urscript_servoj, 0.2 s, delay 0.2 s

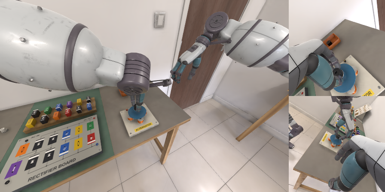R joints 116 75 -63 102 124 -90 -59, 618 -393 181, 0 0 -100, -2 100 0, 60, tips 21 18 153, 30 98 155, 5 99 154. L joints 151 18 -108 126 67 -77 106, 591 -116 96, 0 1 -100, -100 10 0, 21, tips 22 -37 153, 30 -79 154, 6 -78 154. Torso joints 292. Base. Head -20 39. Camera 255 -30 432, 73 -27 -63, -35 -94 0
servoj([2.0193, 1.3097, -1.0957, 1.7862, 2.1671, -1.5675, -1.0354]) # right
rq_move(126) # right
set_thumb([0.021, 0.018, 0.153]) # right
set_index([0.030, 0.098, 0.155]) # right
set_middle([0.005, 0.099, 0.154]) # right
servoj([2.6305, 0.3216, -1.8774, 2.1924, 1.1760, -1.3425, 1.8570]) # left
rq_move(209) # left
set_thumb([0.022, -0.037, 0.153]) # left
set_index([0.030, -0.079, 0.154]) # left
set_middle([0.006, -0.078, 0.154]) # left
set_torso([0.292])
set_base([0.000, 0.000, 0.0000])
set_head([-0.3540, 0.6771])

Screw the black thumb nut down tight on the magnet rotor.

servoj([2.0202, 1.3090, -1.0956, 1.7864, 2.1662, -1.5688, -1.0338]) # right
servoj([2.5939, 0.5092, -1.8950, 2.1876, 1.2243, -0.8470, 1.0313]) # left
rq_move(242) # left
set_thumb([0.022, -0.048, 0.150]) # left
set_index([0.030, -0.070, 0.152]) # left
set_middle([0.006, -0.076, 0.152]) # left
set_base([0.000, 0.000, -0.0002])
